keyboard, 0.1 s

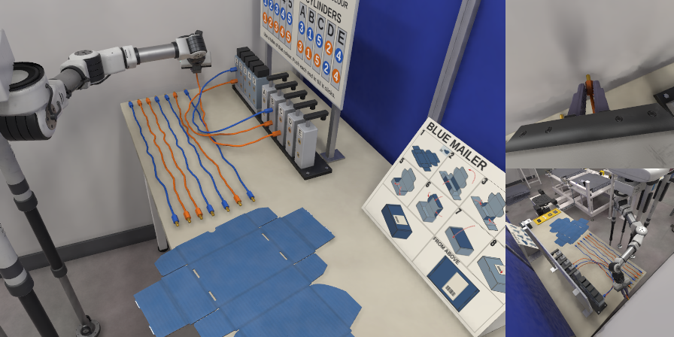R -220 761 1549, -13 70 70, 98 0 17, 14. Base. Camera 847, 0 63 78, 100 0 0

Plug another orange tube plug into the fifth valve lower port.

> d7 r13 s9 e3 x14
